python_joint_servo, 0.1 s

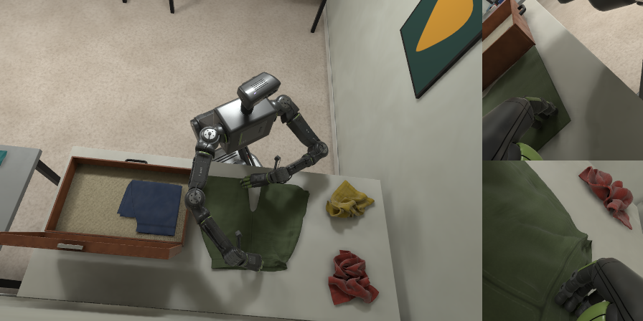R joints 87 44 -92 53 119 -61 -54, 623 -305 17, 0 -1 -100, 58 81 0, 35, tips 15 21 124, 21 70 125, 4 70 125, -13 69 122, -27 72 109. L joints 68 17 -76 109 96 -73 -40, 286 -69 7, -1 -2 -100, 59 81 -2, 96, tips 15 26 115, 21 -116 119, 4 -119 119, -12 -113 118, -28 -112 96. Torso joints 290. Base. Camera 678 -575 1516, -33 30 -90, 52 85 10
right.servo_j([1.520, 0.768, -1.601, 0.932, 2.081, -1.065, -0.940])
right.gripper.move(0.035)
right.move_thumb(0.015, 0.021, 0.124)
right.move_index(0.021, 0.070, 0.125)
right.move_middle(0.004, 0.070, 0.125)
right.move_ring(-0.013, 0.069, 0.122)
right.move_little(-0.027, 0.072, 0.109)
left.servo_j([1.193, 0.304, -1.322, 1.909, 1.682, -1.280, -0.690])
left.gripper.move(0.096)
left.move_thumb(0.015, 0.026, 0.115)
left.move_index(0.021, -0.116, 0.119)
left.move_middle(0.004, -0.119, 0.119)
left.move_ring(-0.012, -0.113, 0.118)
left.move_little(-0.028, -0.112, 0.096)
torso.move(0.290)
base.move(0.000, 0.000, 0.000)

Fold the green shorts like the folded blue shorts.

right.servo_j([1.515, 0.763, -1.604, 0.922, 2.079, -1.068, -0.945])
right.gripper.move(0.016)
right.move_thumb(0.015, 0.025, 0.124)
right.move_index(0.021, 0.065, 0.125)
right.move_middle(0.004, 0.066, 0.125)
right.move_ring(-0.013, 0.064, 0.122)
right.move_little(-0.027, 0.067, 0.109)
left.servo_j([1.194, 0.302, -1.329, 1.902, 1.675, -1.286, -0.690])
left.move_thumb(0.015, 0.022, 0.118)
left.move_index(0.021, -0.108, 0.123)
left.move_middle(0.004, -0.111, 0.123)
left.move_ring(-0.012, -0.109, 0.121)
left.move_little(-0.028, -0.107, 0.100)
